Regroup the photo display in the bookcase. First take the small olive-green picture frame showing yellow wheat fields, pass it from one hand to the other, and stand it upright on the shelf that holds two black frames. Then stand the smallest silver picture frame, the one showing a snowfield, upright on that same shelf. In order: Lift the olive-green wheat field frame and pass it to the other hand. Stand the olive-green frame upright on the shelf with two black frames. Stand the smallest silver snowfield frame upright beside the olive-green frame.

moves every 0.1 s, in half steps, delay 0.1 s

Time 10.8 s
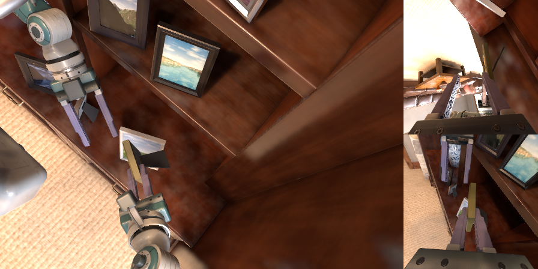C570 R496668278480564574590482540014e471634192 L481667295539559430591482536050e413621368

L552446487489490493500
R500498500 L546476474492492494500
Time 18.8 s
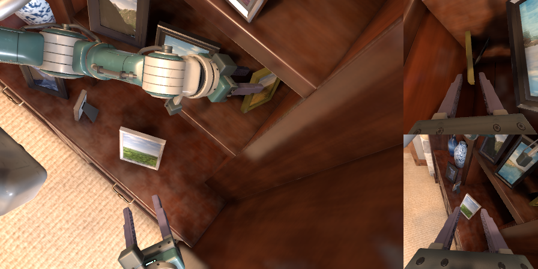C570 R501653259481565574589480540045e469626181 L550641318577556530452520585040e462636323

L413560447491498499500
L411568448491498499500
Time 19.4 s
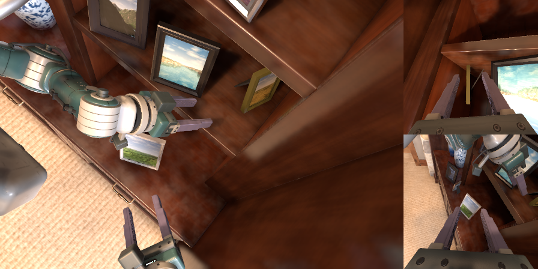C570 R501653259481565574589480540045e469626181 L525660305577557528450527582050e445653322

L414590508498490507500e424534519
L419594529499488511500e424524532
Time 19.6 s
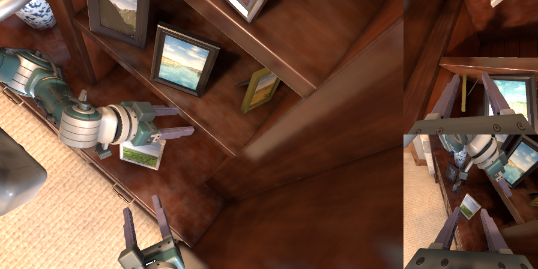C570 R501653259481565574589480540045e469626181 L515670306574560531446527580050e438657324

L425590548502486512500
L428588556504484513500
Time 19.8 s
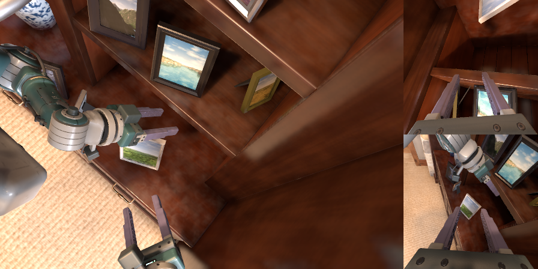C570 R501653259481564574589480540045e469626181 L510676309571562533443525578050e431659327

L422588556506480513500
L415588550506478513500
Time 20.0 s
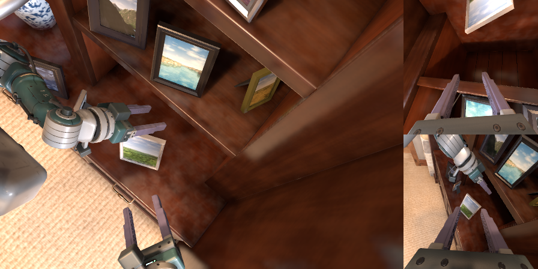C570 R501653259481564574589480540045e469626181 L501687316566564540436520574050e424660330

L410584539508478512500
L405582532510478511500e445504499
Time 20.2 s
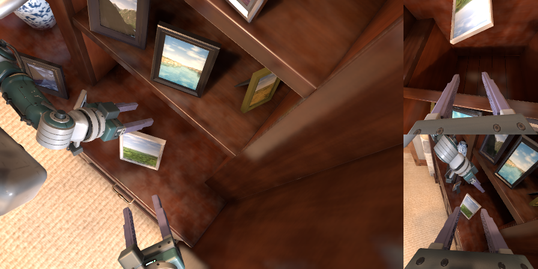C570 R501653259481565574589480540045e469626181 L494693319562565544431517571050e418660330

L403580526512476511500e451504491
L400580523513474513500e456506481
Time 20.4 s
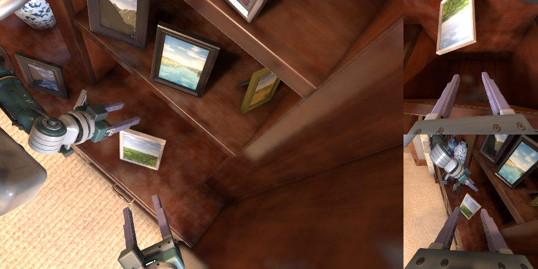C570 R501653259481565574589480540045e469626181 L483702322554565553424510564050e413660330

L397578520513470515500e460508469
L396574516516468516500
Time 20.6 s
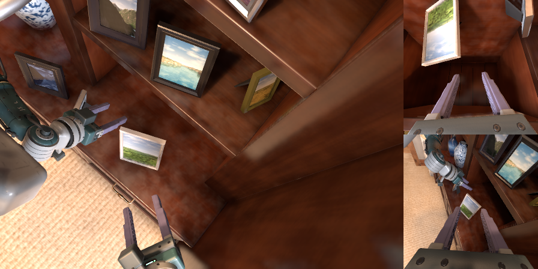C570 R501653259481565574589480540045e469626181 L476708323548565559420506559050e409661328

L397570513518468517500
L398566511518466517500
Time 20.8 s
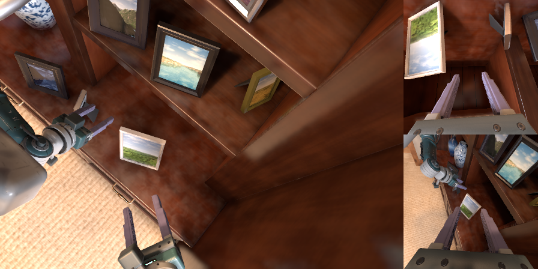C570 R501653259481565574589480540045e469626181 L466715325538563567414498550050e406662323

L408558508518468517500
L420548506516470516500
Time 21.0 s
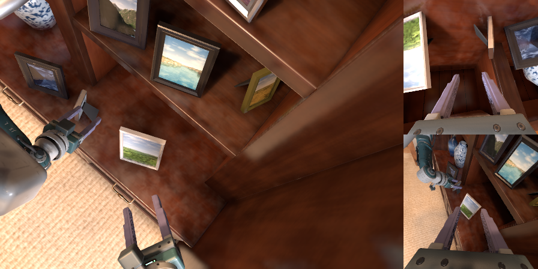C570 R501653259481565574589480540045e469626181 L455722326524560576408489538050e405663318

L435536503513476515500
L449526500510480511500
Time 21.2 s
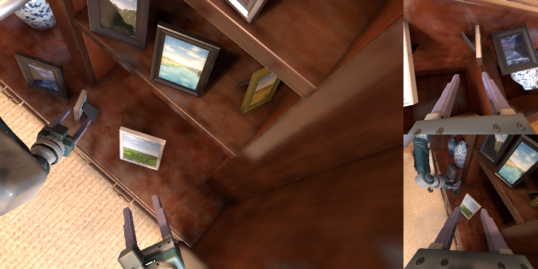C570 R501653259481565574589480540045e469626181 L450724326518558580407484532050e405663313

L472514499
L489506499501494504500
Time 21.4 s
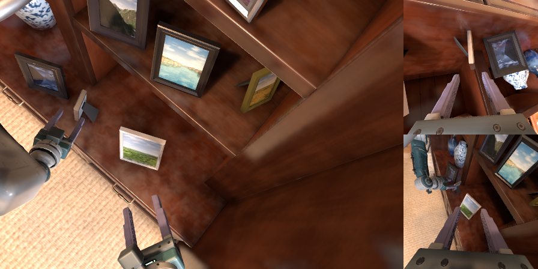C570 R501653259481565574589480540045e469626181 L447726326512556582406481527050e406663311

hold
hold
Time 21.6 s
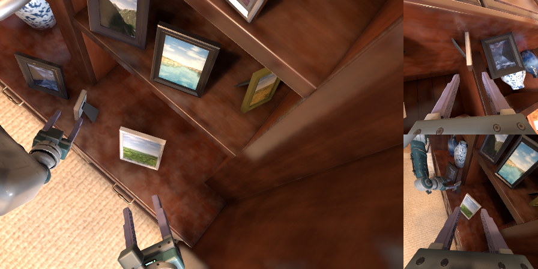C570 R501653259481565574589480540045e469626181 L446726326511556582406481527050e406663311

hold
L503520514
L503538528
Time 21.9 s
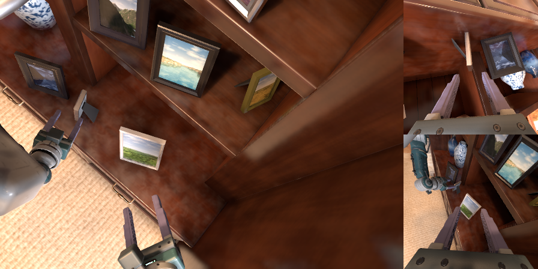C570 R501653259481565574589480540045e469626181 L447727326511557582406481527050e406664311

L505548539
L505544539
